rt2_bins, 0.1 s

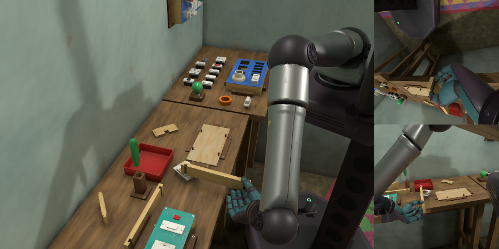R 127 438 47, 79 -61 -4, -3 2 -100, 32, tips 16 22 124, 20 70 126, 4 69 125, -12 61 121, -28 66 109. Camera -138 954 682, 54 -60 -60, -75 -66 -2

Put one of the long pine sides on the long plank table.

0 127 130 129 129 130 135 208 126 128 128 128 128 128 128 128 128 128 129 128 128 128 128
